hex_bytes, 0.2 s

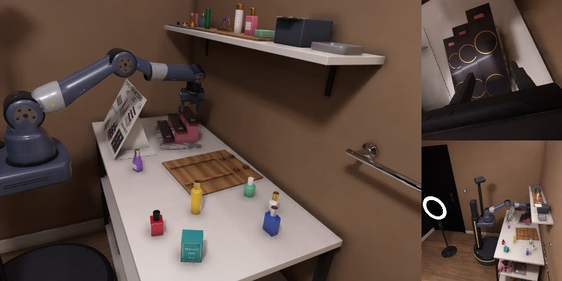R -78 435 1402, -13 87 47, 96 -1 29, 66. Base. Camera 605, 3 40 92, 100 -7 0

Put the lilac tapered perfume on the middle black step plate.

7FB7FF75C800800800659800800800
